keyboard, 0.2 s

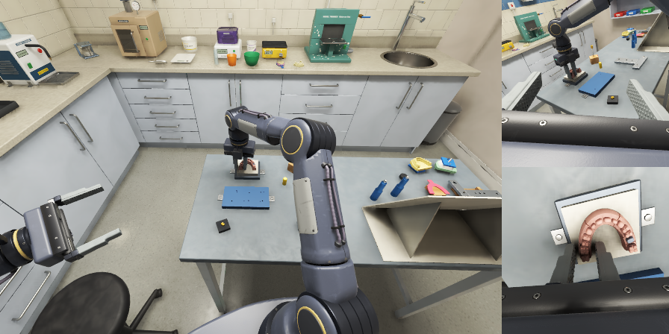R -40 596 606, 0 100 0, 99 0 -17, 25. L -321 395 260, 79 7 61, 57 29 -77, 110. Base. Camera 643, 0 70 71, 100 0 0

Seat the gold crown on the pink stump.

R> a1 r10
